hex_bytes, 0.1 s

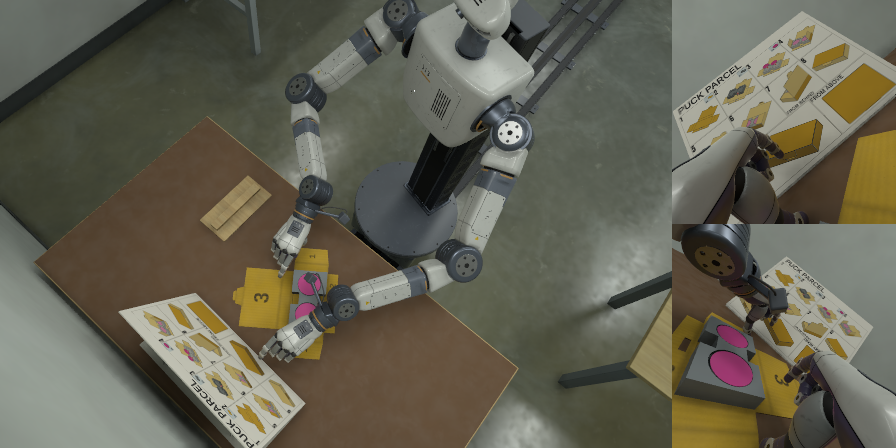R -46 1326 427, -22 89 -40, -41 -46 -79, 50, tips 15 3 124, 15 91 125, 6 44 74, -10 40 66, -22 39 59. L -71 1323 196, -46 83 -32, 68 55 48, 47, tips 16 -5 124, 15 -91 125, 6 -44 75, -10 -40 66, -21 -39 60. Base. Camera 1360, 6 92 38, 100 -7 0

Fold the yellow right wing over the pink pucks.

81F7FF7FB8018077EA71C80080080080080080080080080080080080080080080079B84A7DC7AD7E87B66D47FE80E7FF800800800800800800800800800800800800800800800
